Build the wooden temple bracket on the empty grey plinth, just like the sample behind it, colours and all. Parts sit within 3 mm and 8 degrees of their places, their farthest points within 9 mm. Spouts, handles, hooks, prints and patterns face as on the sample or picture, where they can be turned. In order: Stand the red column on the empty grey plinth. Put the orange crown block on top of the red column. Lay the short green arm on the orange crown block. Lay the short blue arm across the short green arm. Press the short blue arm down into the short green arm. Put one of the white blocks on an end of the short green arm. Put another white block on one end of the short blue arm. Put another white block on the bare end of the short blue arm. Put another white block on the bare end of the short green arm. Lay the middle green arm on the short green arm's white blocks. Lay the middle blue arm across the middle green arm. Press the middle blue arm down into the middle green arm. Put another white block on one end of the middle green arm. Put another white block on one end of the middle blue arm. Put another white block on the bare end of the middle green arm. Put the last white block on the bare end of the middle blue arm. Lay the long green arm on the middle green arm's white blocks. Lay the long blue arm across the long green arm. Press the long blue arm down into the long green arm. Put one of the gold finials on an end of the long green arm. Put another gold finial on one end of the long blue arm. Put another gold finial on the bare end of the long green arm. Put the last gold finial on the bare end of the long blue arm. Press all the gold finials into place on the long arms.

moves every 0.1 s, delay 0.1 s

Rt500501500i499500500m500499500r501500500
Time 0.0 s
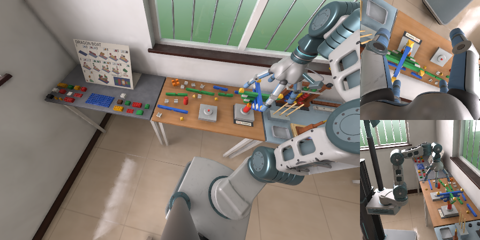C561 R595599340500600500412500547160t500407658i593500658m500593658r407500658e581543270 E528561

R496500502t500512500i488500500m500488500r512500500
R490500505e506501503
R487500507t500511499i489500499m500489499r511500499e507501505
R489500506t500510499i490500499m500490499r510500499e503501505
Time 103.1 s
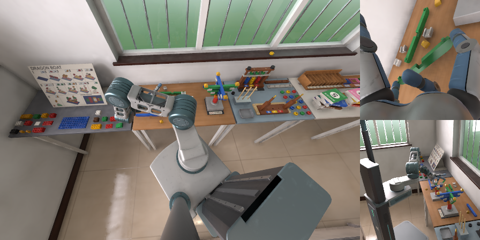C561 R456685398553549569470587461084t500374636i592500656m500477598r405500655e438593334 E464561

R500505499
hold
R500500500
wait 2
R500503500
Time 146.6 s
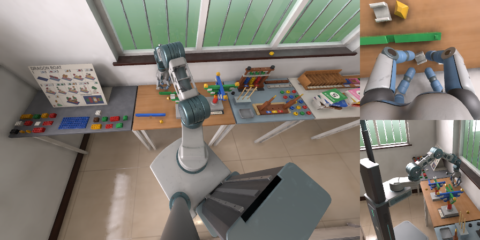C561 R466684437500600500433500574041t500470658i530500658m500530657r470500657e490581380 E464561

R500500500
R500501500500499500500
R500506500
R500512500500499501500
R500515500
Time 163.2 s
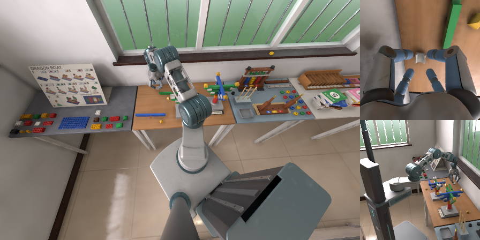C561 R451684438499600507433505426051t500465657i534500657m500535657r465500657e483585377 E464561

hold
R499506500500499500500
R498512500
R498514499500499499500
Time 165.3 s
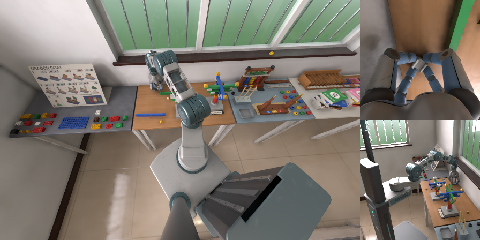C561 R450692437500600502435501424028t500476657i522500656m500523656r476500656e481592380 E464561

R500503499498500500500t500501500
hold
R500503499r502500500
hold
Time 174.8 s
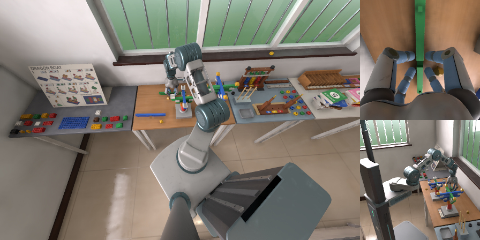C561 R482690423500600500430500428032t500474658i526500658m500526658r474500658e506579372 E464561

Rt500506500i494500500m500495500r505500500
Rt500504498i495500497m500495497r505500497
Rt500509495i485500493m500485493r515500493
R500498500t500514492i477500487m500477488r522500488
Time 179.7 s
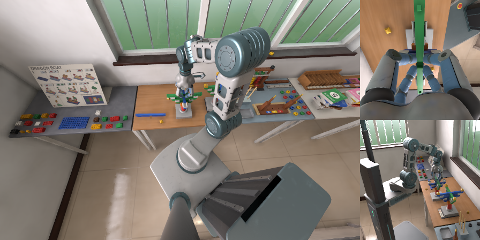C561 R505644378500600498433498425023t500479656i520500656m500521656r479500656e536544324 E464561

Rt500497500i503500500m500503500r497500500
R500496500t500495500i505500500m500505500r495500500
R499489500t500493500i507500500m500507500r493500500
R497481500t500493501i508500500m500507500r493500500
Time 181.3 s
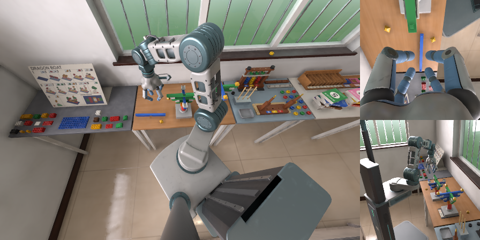C561 R456645371501600499432500427040t500470657i531500658m500530658r470500657e509548335 E464561

R471543497
R477545497501501501500
R483548498
R488548499
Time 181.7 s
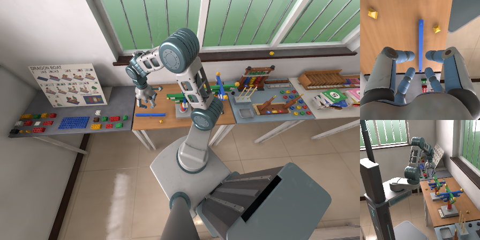C561 R445664370501600500431500428040t500470657i531500658m500530658r470500657e494554341 E464561

R493544499
R496537500e483519509
R499528500e490515506
R500521500e491512505
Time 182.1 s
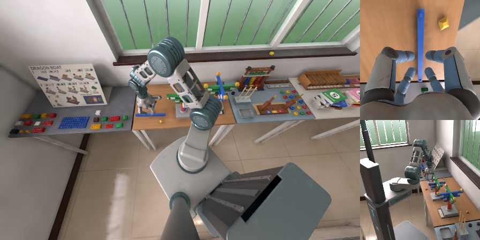C561 R443680369500600500431500428040t500470657i531500658m500530658r470500657e486562345 E464561

R500514500e495508503
R500509500
hold
hold
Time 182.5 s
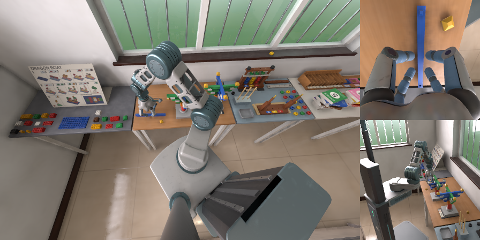C561 R443684369500600500431500428040t500470657i531500658m500530658r470500657e484565346 E464561

R500500500
hold
R501501500
R502505499
R504509499
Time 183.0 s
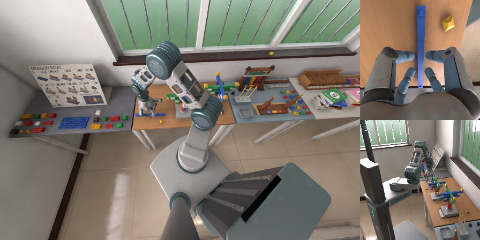C561 R443685369500600500431500428040t500470657i531500658m500530658r470500657e484565346 E464561

R503510499500501500500
R501510500
R500508500
R500506500
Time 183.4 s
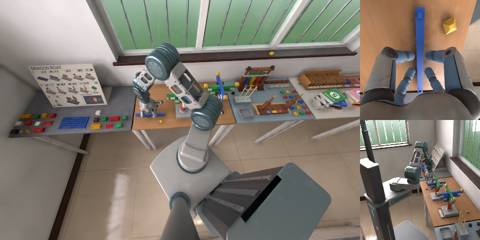C561 R444689369500600500430500429040t500470657i531500658m500530658r470500657e483567347 E464561

R500503500
hold
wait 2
Rt500510500i489500500m500490500r510500500
Rt500505498i491500497m500491497r509500497
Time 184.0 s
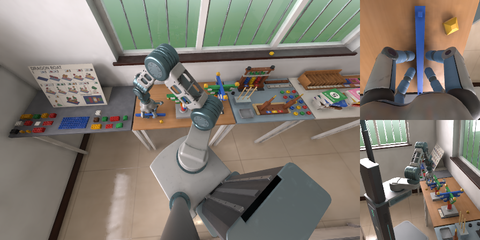C561 R444690369500600500430500428037t500472657i529500658m500528658r472500658e482567347 E464561

Rt500503500i496500500m500496500r504500500
Ri495500500m500498500r504500500
Rt500507498i489500496m500489496r510500496
Rt500516493i477500488m500477488r523500488
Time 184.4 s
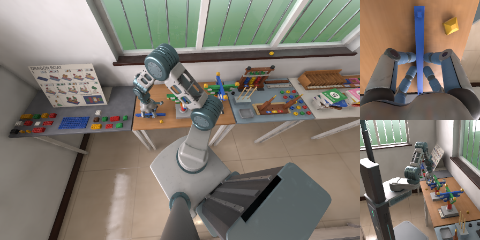C561 R444690369500600500430500428027t500476657i521500657m500522657r478500657e482567347 E464561

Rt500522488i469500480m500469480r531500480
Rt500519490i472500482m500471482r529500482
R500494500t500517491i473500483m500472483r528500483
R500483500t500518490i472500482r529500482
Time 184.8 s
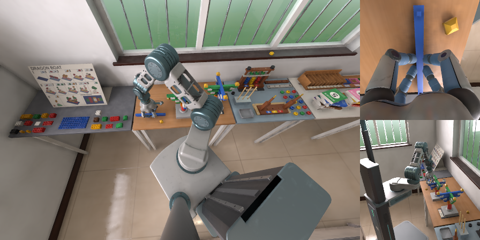C561 R444689369500600500430500428022t500479656i519500656m500520656r480500656e483567347 E464561

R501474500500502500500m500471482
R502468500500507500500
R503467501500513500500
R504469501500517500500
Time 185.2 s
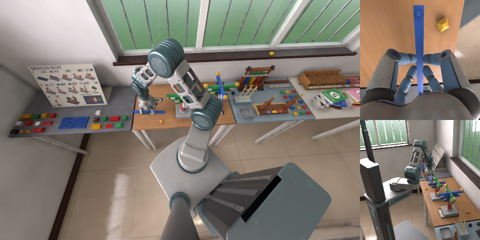C561 R445677369500600500423500436021t500480655i519500656m500520656r480500656e489560344 E464561

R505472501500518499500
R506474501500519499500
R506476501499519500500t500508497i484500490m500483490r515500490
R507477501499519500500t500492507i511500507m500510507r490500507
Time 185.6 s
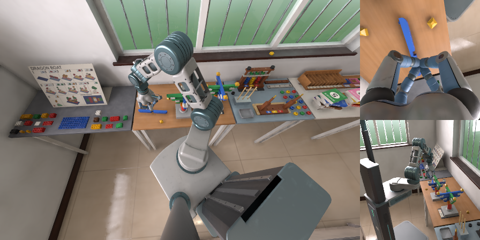C561 R447665370500600500409500459002t500489651i509500651m500510651r491500650e495554341 E464561

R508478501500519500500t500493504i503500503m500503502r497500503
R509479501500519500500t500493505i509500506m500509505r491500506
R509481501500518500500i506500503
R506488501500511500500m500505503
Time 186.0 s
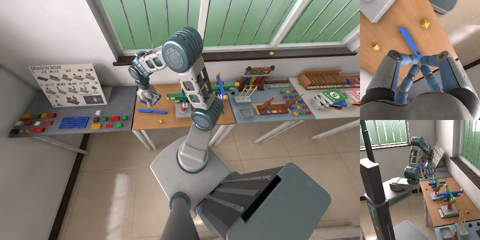C561 R451656370500600501401500486017t500481657i517500656m500517656r483500656e501551338 E464561

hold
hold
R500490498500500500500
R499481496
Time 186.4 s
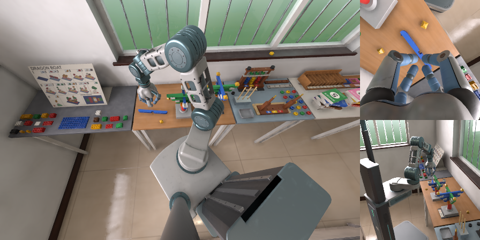C561 R451654370500600501401500489020t500481658i519500657m500520657r481500658e503550337 E464561

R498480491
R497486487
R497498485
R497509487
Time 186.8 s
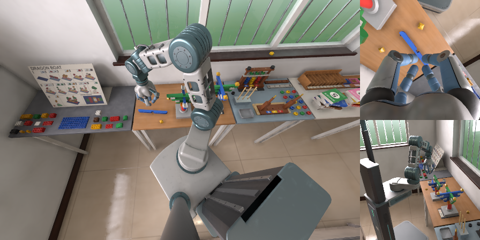C561 R450648365500600501401500489020t500481658i519500657m500520657r481500658e505548334 E464561

R498515492
R499515496499500500500
R500512499
R500508500
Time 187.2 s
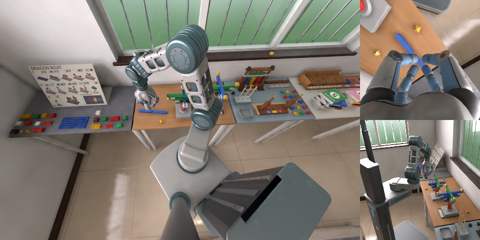C561 R450654363500600500401500489020t500481658i519500657m500520658r481500658e503549334 E464561

R500504500
hold
hold
Rt500490499i506500499m500494500r494500499
Rt500489500m500487494
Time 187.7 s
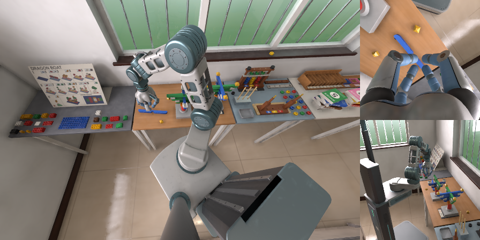C561 R450655363500600500401500489020t500480658i519500657m500520658r481500658e502549335 E464561

Rt500476506i514500504m500487494r486500504
Rt500476505i513500504m500488493r486500504
Rt500475504i514500504m500488493r486500504
Rt500475501i514500503m500488493r486500503
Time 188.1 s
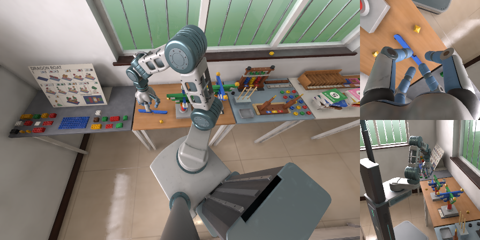C561 R450655363500600500401500489032t500454662i533500660m500505651r467500660e502549335 E464561

Rt500475499i514500502m500489492r486500502
Rt500475497i514500502m500489492r486500502
Rt500475495i514500501m500490491r486500501
Rt500475492i514500500m500490490r486500500
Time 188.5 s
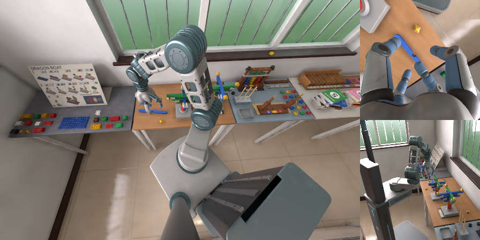C561 R450655363500600500401500489050t500423661i549500663m500492642r451500663e502549335 E464561

Rt500476491i514500500m500490491r485500500
Rt500477488i515500499m500491490r485500499
Rt500497500i505500498m500499496r495500498
Rt500489494i514500498m500496494r485500498
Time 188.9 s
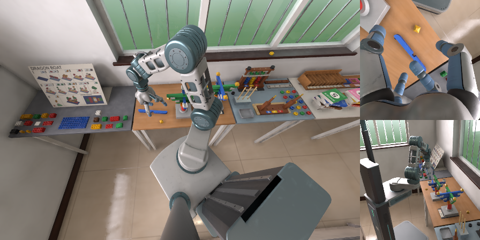C561 R450655363500600500401500489069t500393650i565500663m500481631r434500663e502549335 E464561

Rt500482487i514500498m500497494r486500498
Rt500482486i514500497m500496492r486500497
Rt500488489i514500496m500497494r486500496
Ri514500496m500498495r486500496
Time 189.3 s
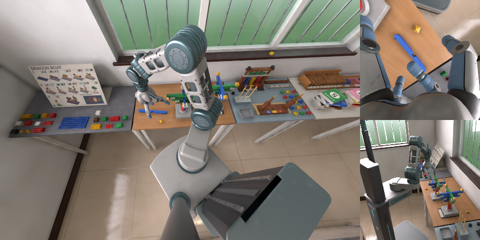C561 R450655363500600500401500489082t500377639i579500660m500478624r421500660e502549335 E464561

Ri514500495m500498495r486500495
Ri514500495m500499495r486500495
Ri514500494m500499495r486500494
Ri513500494m500500496r487500494
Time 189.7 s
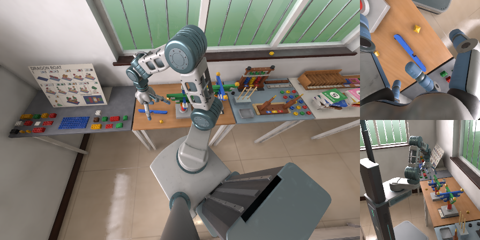C561 R450655363500600500401500489080t500377638i595500654m500476619r404500655e502549335 E464561

Ri513500493m500500496r487500493
Ri513500492m500500495r487500492
Ri512500492m500500495r488500491
Ri501500500m500500495r496500497
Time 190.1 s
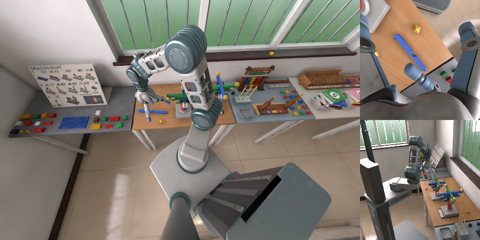C561 R450655363500600500401500489080t500377638i610500646m500476613r389500647e502549335 E464561

Ri506500496m500500495r491500493
Ri505500497m500500495r494500496
Ri507500495m500500495
Ri505500496m500500495r496500497
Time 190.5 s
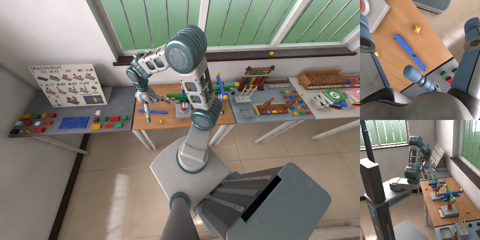C561 R450655363500600500401500489080t500377638i617500642m500476607r380500640e502549335 E464561

Ri504500497m500500495r496500497
Ri504500497m500500495r496500496
Rm500501495r496500497
Ri504500497
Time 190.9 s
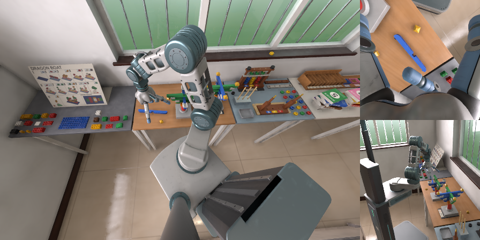C561 R450655363500600500401500489080t500377638i621500640m500476602r377500638e502549335 E464561

Ri504500497
Rm500500499
Ri503500497
hold
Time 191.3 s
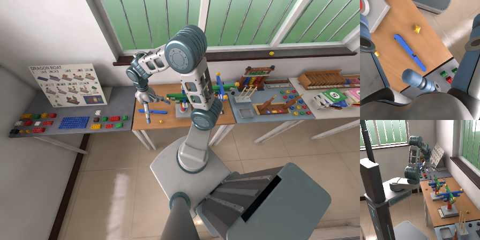C561 R450655363500600500401500489080t500377638i624500638m500476599r373500636e502549335 E464561

hold
Ri502500498
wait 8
R498498501
R495497503
R492508504
R490520505
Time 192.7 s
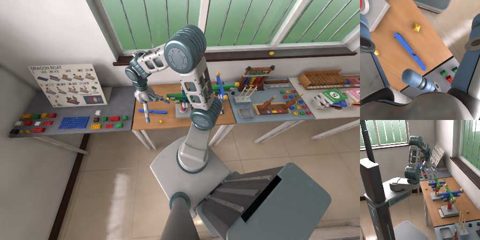C561 R448656364500600500401500489080t500377638i624500638m500476599r373500636e500550336 E464561

R490526504500497500500
R492524504500494500500
R495520502500489500500
R497516502501485500500
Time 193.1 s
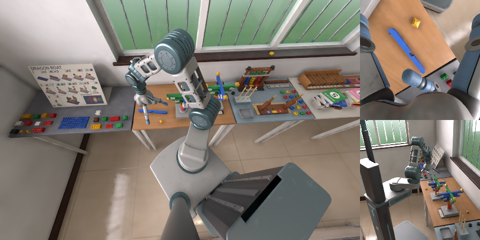C561 R444666365500600499402500480080t500377638i624500638m500476599r373500636e493554340 E464561

R498513501501482500500
R498512501500481500500
R498512501500481500500
R498512502500482500500
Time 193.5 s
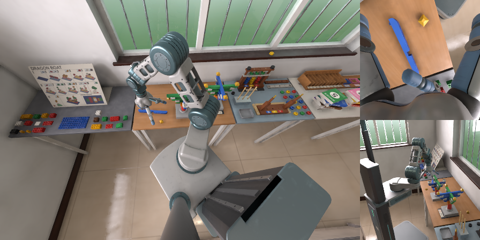C561 R444671366500600500411500455080t500377638i624500638m500476599r373500636e489556341 E464561

R499511502500482500500
R499510502500481500500
R499510501500481500500
R499510502500481500500e497508503
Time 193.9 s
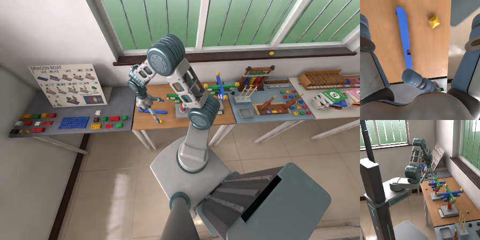C561 R443676367501600500427500432080t500377638i624500638m500476599r373500636e486559343 E464561

R499511502500481501500
R500511503501482501500
R500510503501482500500
R500510504500481500500
